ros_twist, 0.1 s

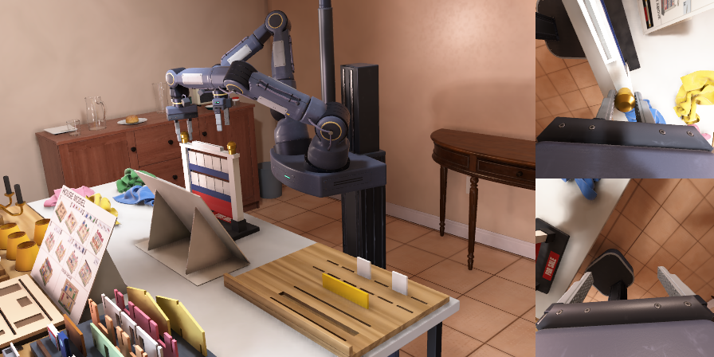R 269 -412 297, 0 0 -100, -52 -85 0, 110. L 484 -189 316, 0 0 -100, 100 -6 0, 31. Base. Camera 865 1778 737, -32 -90 -29, -93 35 -7

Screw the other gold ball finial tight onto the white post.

right_twist: {linear: {x: 0.000, y: 0.000, z: 0.000}, angular: {x: 0.00, y: 0.00, z: 0.00}}
right_gripper: {position: 0.110}
left_twist: {linear: {x: -0.001, y: 0.000, z: -0.010}, angular: {x: 0.00, y: -0.01, z: -1.98}}
left_gripper: {position: 0.029}
cmd_vel: {linear: {x: 0.000, y: 0.000}, angular: {z: 0.00}}
